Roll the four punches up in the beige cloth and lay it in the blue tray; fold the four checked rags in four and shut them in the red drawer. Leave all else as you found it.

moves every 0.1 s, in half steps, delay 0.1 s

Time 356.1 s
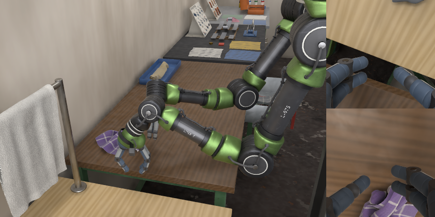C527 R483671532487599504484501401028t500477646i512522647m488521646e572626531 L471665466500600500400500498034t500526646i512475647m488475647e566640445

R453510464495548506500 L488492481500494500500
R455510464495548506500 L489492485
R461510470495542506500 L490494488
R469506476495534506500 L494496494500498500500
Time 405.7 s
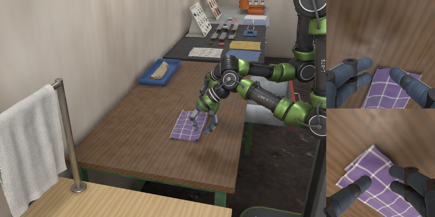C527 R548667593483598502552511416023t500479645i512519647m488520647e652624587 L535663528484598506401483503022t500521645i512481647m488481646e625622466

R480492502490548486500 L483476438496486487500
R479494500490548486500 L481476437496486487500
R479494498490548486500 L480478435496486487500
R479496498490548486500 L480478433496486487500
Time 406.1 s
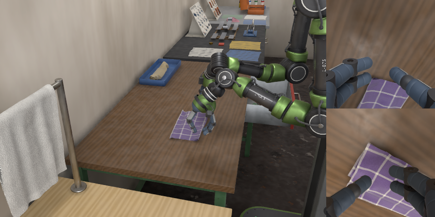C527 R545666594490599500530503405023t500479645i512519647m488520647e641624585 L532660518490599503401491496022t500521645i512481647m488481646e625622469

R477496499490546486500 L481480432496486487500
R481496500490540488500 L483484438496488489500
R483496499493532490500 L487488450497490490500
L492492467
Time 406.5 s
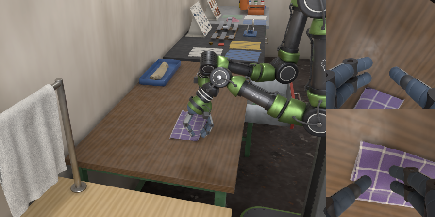C527 R542666593496600496506496400023t500479645i512519647m488520647e630623584 L529657508497600501401498489022t500521645i512481647m488481646e623623473

R496498499497512497500 L497494482
hold
hold
hold
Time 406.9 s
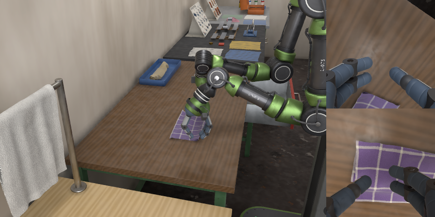C527 R540666593498600494497494400023t500479645i512519647m488520647e626623584 L528656504500600500401500486022t500521645i512481647m488481646e622623475

hold
L493508511506500498500t500508500i500491500m500491500
L484516522515502495500t500517500i500483500m500483500
L471530536527502494500t500524500i500476500m500476500
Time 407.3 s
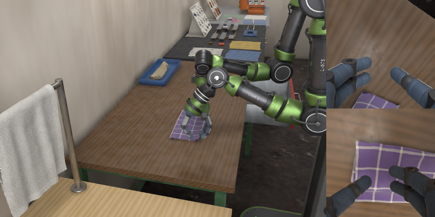C527 R541666593498600493496493400023t500479645i512519647m488520647e626623584 L528656505500600501401501486029t500524646i512477647m488478646e622623475

L462540547535504491500t500520500i500480500m500480500
L458546553541504490500
L458548553545504488500
L459546550545504488500
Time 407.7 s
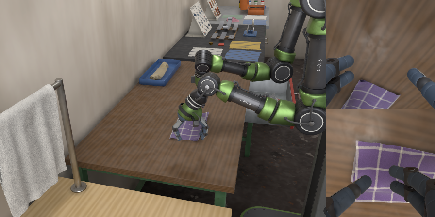C527 R540666593498600493496493400023t500479645i512519647m488520647e626623584 L522662512506598519401508489072t500546646i512456647m488456647e618624477

L460546546545502488500
L463544543543502489500
L464542538541502490500
L467540535541502490500
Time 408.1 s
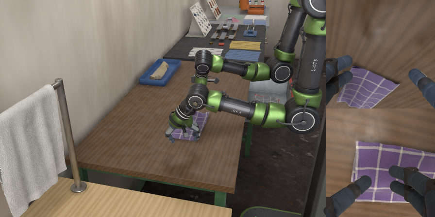C527 R540666593498600493496493400023t500479645i512519647m488520647e626623584 L516670520513591540402517493074t500547646i512455647m488455647e611624480

L468538533539502490500
L475532527535500491500
L481524519527500494500
L488514510518500497500
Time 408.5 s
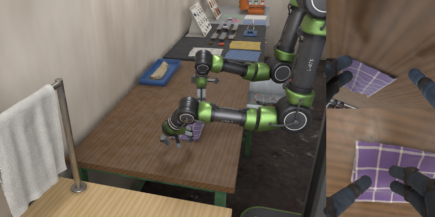C527 R540666593498600493496493400023t500479645i512519647m488520647e626623584 L511675525518580557403523498074t500547646i512455647m488455647e604624481

hold
L499502502
hold
hold
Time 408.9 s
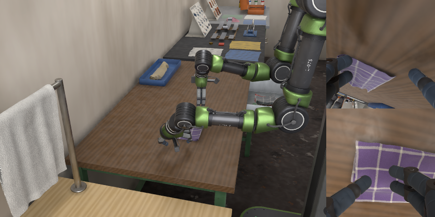C527 R541666593498600493496493400023t500479645i512519647m488520647e626623584 L510677526519576562403524500074t500547646i512455647m488455647e602624481

hold
R504500499500492500500t500495500i500506500m500506500 L507494502497502503500t500492500i500508500m500508500
R506502500500484500500 L512490505491502505500t500488500i500512500m500512500
R509504501502472501500t500495500m500505500 L519484509486506509500i500512500m500512500
R511506503502462501500 L525478513481508512500t500488500i500512500m500512500
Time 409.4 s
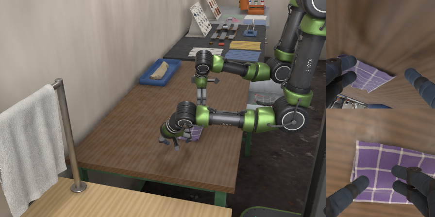C527 R541666593499600494503494400033t500475645i512524647m488525647e627623584 L511676527518579559403522500056t500537646i512464647m488464647e603624481

R513506502503456503500 L530478516477510513500t500498500i500501500m500501500
R513506502503454503500 L531478520475512514500t500495499i500504499m500504499
R513508502503452503500 L531480520475512514500t500496500i500504500m500503500
R511508503503452503500 L532482522475512514500t500495500m500505500
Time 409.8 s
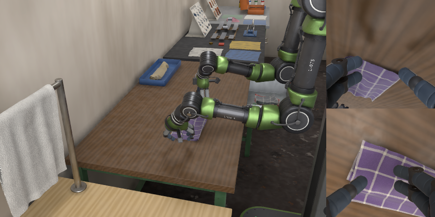C527 R542667593499600495523495403034t500474645i512525647m488525647e631624585 L514673529516586549401516503046t500532645i512468646m488469646e607624481

R513510502502452501500 L532486522475512514500t500495500i500505500m500504500
R511510501503452503500 L532488524475512514500t500498500i500501500m500501500
R513510500505452503500 L532492524475512514500t500493498i500505499m500505499
R513510500503452503500 L533494525477512513500t500499500i500502500m500502500
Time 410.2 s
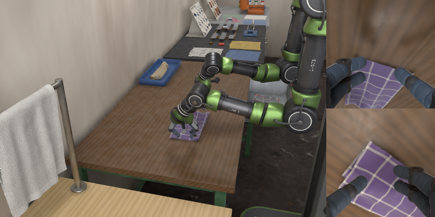C527 R544669594499600496547497412035t500474645i512525647m488525647e637624585 L519671532512592536401510507037t500527645i512473647m488473646e610624480

R513510500502452501500 L533496527476512511500t500496499i500503499m500503499
R511510501502452501500 L533500527478514511500t500502501i500500501m500500501
R511512501502452501500 L534502529478514511500
R511512501502452501500 L534504529478514509500
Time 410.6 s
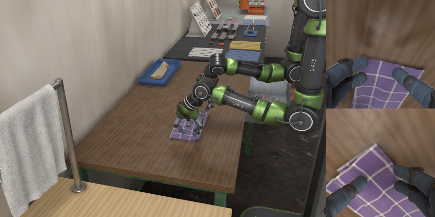C527 R545670594500600497568498426035t500474645i512525647m488525647e643624585 L524671535508597524401505513032t500525645i512475646m488475646e612624479

R511512501502452501500 L535506531478514509500
R511512501502452501500 L533508534478514509500
R509512501502452501500 L534510536478516509500
R508512500502454501500 L534512536480516508500
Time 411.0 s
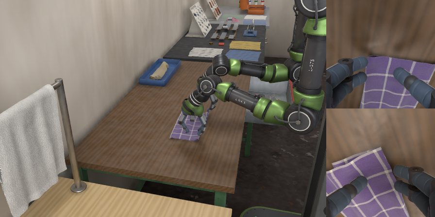C527 R547672594500600499584499446035t500474645i512525647m488525647e647624585 L528672540504599512402502520034t500526646i512475647m488475647e612624478

R508512500502460501500 L530512530481514508500
R506508500502468501500 L525512526485510507500
R506506498502478501500
R504502499
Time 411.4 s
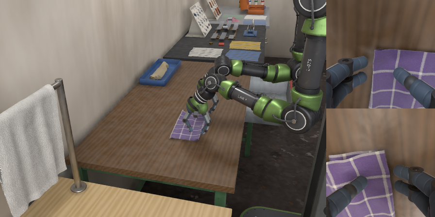C527 R548674594500600500593500464035t500474645i512525647m488525647e650624585 L532674544501600501404500527034t500526646i512475647m488475647e611624479

R502500499500496500500 L505500503
hold
hold
hold
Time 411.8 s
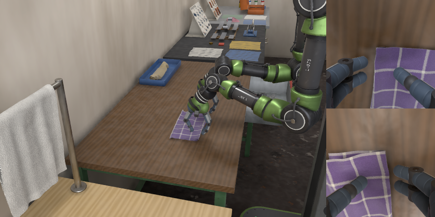C527 R548674594500600500595500467035t500474645i512525647m488525647e651624585 L533675545500600500404500527034t500526646i512475647m488475647e611624479

R502504499 L502504499
R502510499 L502510499
R501520502 L500520500
R501526502 L501526502
R499530502 L501532502
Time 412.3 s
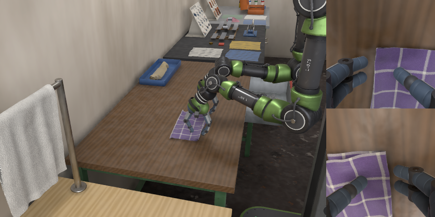C527 R548676594500600500595500467035t500474645i512525647m488525647e651624585 L533676545500600501404500527034t500526646i512475647m488475647e611624479

R499532502 L501532502
R499528502 L501528502
R501524502 L501522502
R500514500
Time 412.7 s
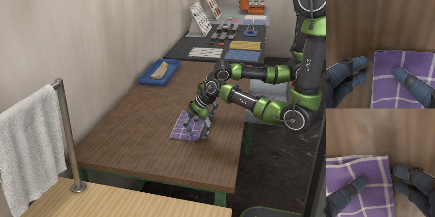C527 R547681595500600500594500467035t500474645i512525647m488525647e650624585 L533681546500600500404500527034t500526646i512475647m488475647e610624479

hold
L502504499
hold
hold
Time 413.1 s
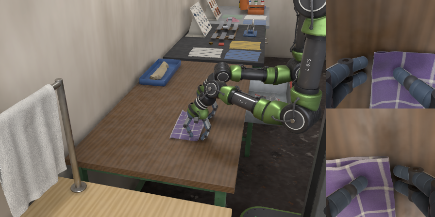C527 R547682595500600500594501467034t500474645i512525647m488525647e650624585 L533682546500600501404499527033t500525645i512475647m488475647e610624479

Rt500504501i500495500m500494500 Lt500496500i500506499m500506499
hold
R502502499i500495500 Li500506500m500506500
Rt500506500i500495500m500494500 Lt500496500i500505500m500505500
Rt500506500i500495500m500494500 Lt500496500i500505500m500504500
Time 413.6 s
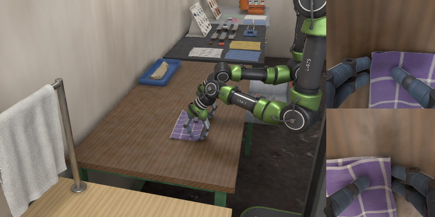C527 R547682595499600500594501467027t500477646i512521647m488520647e650624585 L532682546499600501404499527025t500522645i512480646m488480646e610624479

Rt500506500i500495500m500494500 Li500505500m500505500
Rt500506500i500494500m500494500 Lt500496500i500505500m500505500
Rt500506500i500494500m500494500 Li500505500m500505500
Rt500506500i500494500m500494500 Lt500496501i500505500m500505500
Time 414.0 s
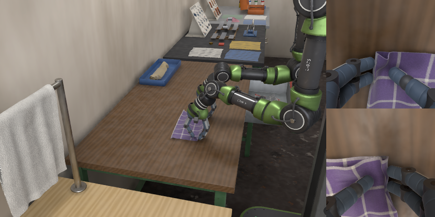C527 R547682595499600500594501467015t500482646i512516647m488514647e650624585 L532682546499600501404499527017t500519645i512485647m488485647e610624479

Rt500506500i500494500m500494500 Li500505500m500505500
Rt500506500i500494500m500493500 Lt500496501i500505500m500505500
Rt500506499i500494499m500493499 Lt500495500i500506500m500505500
Rt500501499i500493499m500493499 Lt500499500i500506500m500505500
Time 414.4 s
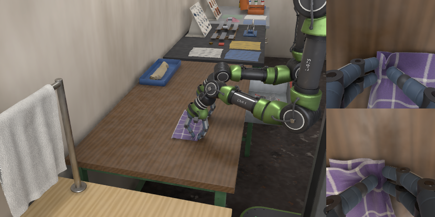C527 R547682595499600500594501467004t500488646i512510647m488509648e650624585 L532682546499600501404499527009t500516646i512490647m488490647e610624479

Ri500493500m500493499 Li500506500m500506500
Ri500494500 Li500507499m500506499
Ri500498499m500497498 Li500507499m500507499
Rt500506498i500497498m500495497 Lt500497499i500503499m500503499
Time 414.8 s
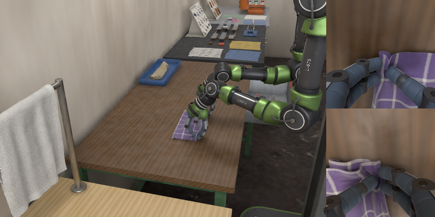C527 R547682595499600500594501467000t500487646i512505648m488505648e650624585 L533682546499600501404499527004t500516646i512495648m488494647e610624479

Rt500510496i500494496m500492496 Lt500492497i500505497m500505497
Rt500514495i500491496m500489495 Lt500488496i500508496m500507496
Rt500514494i500490495m500488494 Lt500486494i500510494m500509495
Li500510495
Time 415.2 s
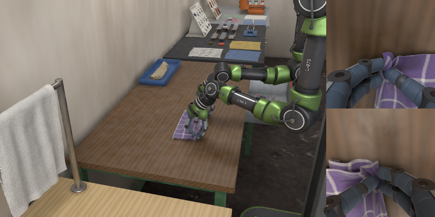C527 R547682595500600500594500467000t500489645i512504646m488504647e650624585 L533682546499600501404499527000t500513645i512498646m488498646e610624479

Lt500488495
Rm500488495
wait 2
R502496499 L501496498
R502488499 L501488498
R500474500 L501472498
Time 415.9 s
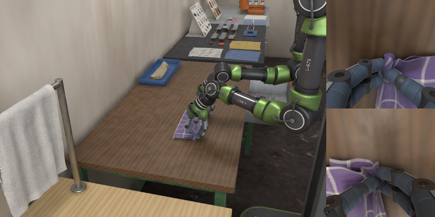C527 R547682595500600500594500467000t500490645i512503646m488504647e650624585 L533682546500600501404500527000t500512644i512498646m488498646e610624479

R500458500 L499456498
R500444500 L500444500
R502434499 L500434500
R500424500 L498426501
